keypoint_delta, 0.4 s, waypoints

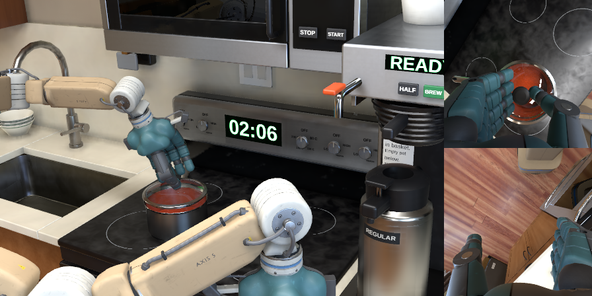R 58 662 754, 0 100 0, -3 0 100, 156, tips 0 -96 181, 43 93 184, 14 93 184, -14 93 184, -43 93 184. L -168 682 1544, 36 92 17, 6 16 -99, 31, tips 0 37 180, 43 -20 184, 14 -20 184, -14 -20 184, -43 -20 184. Camera 848, -2 37 93, 100 5 0

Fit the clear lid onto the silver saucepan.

R500500500 L500508500498498515500503485t500485496i500506498m500506498r500505498l500506498
